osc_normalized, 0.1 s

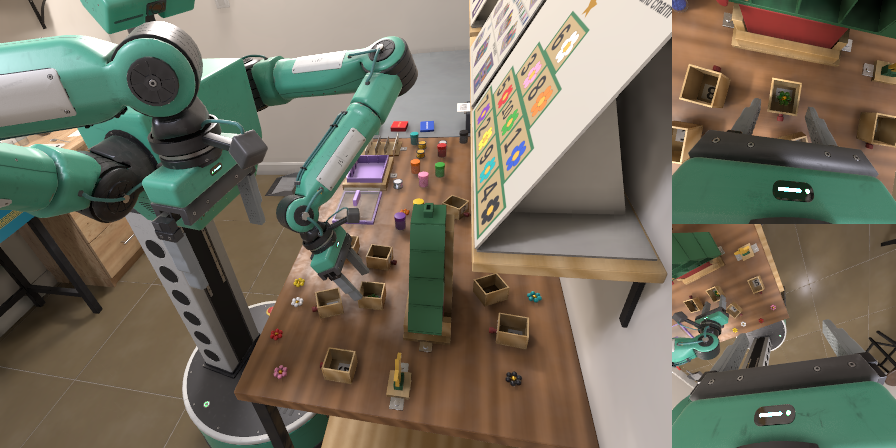R 460 -351 400, 0 0 -100, 0 -100 0, 110. L 473 -61 58, 50 9 -86, 18 -98 0, 66. Base. Camera 781 -629 697, -41 69 -59, 90 41 -14

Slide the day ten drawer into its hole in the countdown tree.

[0.000, 0.000, 0.000, 0.000, 0.000, 0.000, -1.00, 0.001, 0.004, -0.048, 0.000, 0.000, 0.000, -0.21, 0.000, 0.000, 0.000]
